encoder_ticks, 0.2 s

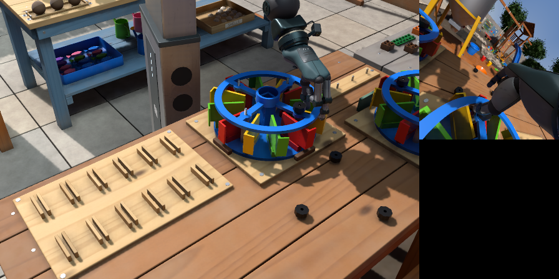R joints 88 45 127 -44 0, 96 -517 116, 1 -26 -97, 4 -96 26, 35, tips 19 10 125, 15 77 125, 6 43 74. Torso joints 724. Base. Camera -366 -1194 680, 24 73 -64, 95 -31 0
3047,2561,3488,1550,2049,35,19,10,125,15,77,125,6,43,74,724,0,0,2048

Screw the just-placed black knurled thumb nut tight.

3061,2565,3471,1563,2047,28,16,17,125,16,77,125,6,44,74,724,0,0,2048
